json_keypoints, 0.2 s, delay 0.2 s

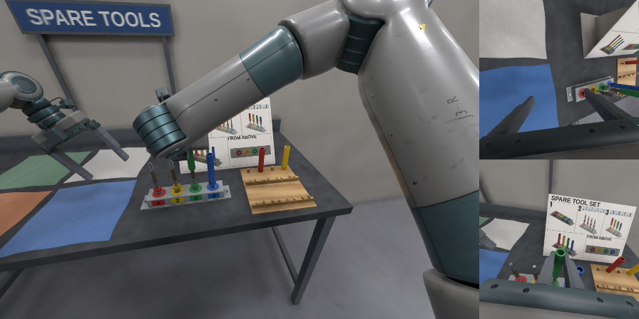R 645 39 199, 84 -4 -53, -4 -100 0, 21. L 691 308 130, 0 -42 -91, 1 -91 42, 128. Base. Head -11 32. Camera 144 -16 449, 83 -17 -53, -20 -98 0
{"right": {"points": [543.8, 43.3, 262.7, 646.0, 59.3, 198.6, 644.3, 18.5, 198.7]}, "left": {"points": [691.4, 358.9, 238.6, 692.2, 241.0, 161.3, 690.4, 375.0, 98.5]}, "base": [0.0, 0.0, 0.000], "head": [-0.201, 0.550]}

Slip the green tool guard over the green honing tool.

{"right": {"points": [543.7, 43.4, 249.8, 645.8, 54.7, 185.7, 644.5, 23.6, 185.7]}, "left": {"points": [691.4, 359.0, 238.5, 692.2, 241.2, 161.2, 690.4, 375.2, 98.5]}}
